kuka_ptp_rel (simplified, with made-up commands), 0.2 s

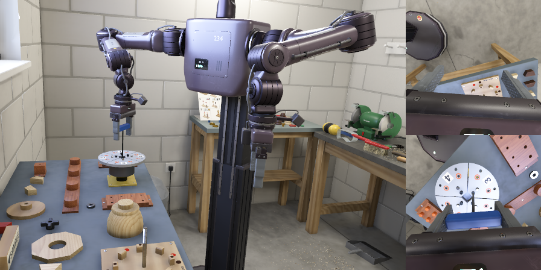R joints 86 73 -105 133 -77 -14 -138, 312 -260 203, 0 -1 -100, 95 31 0, 79. L joints 121 68 -133 105 -73 7 66, 439 380 253, 0 0 -100, 84 54 1, 110. Torso joints 914. Base. Camera 1192 745 552, -79 -56 -25, -59 80 7

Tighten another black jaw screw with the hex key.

R: PTP_REL {A1 -0.44, A2 -0.12, A3 -0.21, A4 -0.37, A5 0.47, A6 -0.44, A7 -0.34}
R: GRIP(69.3)
